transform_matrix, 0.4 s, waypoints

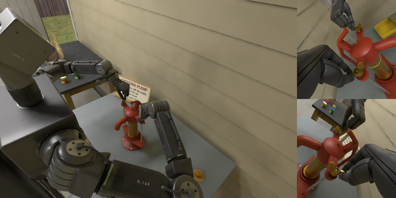R 437 -60 303, 4 13 -99, 33 93 14, 0, tips 13 32 104, 14 44 105, 6 37 54, -8 34 49, -18 33 44. L 436 119 302, 6 -13 -99, -43 89 -14, 0, tips 13 -31 104, 14 -43 105, 6 -37 53, -8 -34 48, -18 -34 44. Base. Camera 83 -470 893, 51 56 -66, 76 -65 4
right matrix: -0.942 0.332 0.045 0.437 0.335 0.933 0.131 -0.060 0.002 0.139 -0.990 0.303; gripper: 0.000; thumb: 0.013 0.032 0.104; index: 0.014 0.044 0.105; middle: 0.006 0.037 0.054; ring: -0.008 0.034 0.049; little: -0.018 0.033 0.044
left matrix: -0.900 -0.431 0.061 0.436 -0.435 0.891 -0.125 0.119 0.000 -0.139 -0.990 0.302; gripper: 0.000; thumb: 0.013 -0.031 0.104; index: 0.014 -0.043 0.105; middle: 0.006 -0.037 0.053; ring: -0.008 -0.034 0.048; little: -0.018 -0.034 0.044
base: 0.000 0.000 0.000

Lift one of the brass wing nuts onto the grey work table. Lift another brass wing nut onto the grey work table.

right matrix: -0.943 0.328 0.060 0.437 0.333 0.934 0.128 -0.059 -0.014 0.141 -0.990 0.323; gripper: 0.001; thumb: 0.013 0.043 0.100; index: 0.016 0.032 0.101; middle: 0.006 0.038 0.053; ring: -0.008 0.034 0.048; little: -0.017 0.034 0.043
left matrix: -0.898 -0.434 0.071 0.436 -0.439 0.889 -0.128 0.119 -0.007 -0.146 -0.989 0.322; thumb: 0.014 -0.041 0.101; index: 0.016 -0.031 0.101; middle: 0.006 -0.037 0.054; ring: -0.008 -0.034 0.047
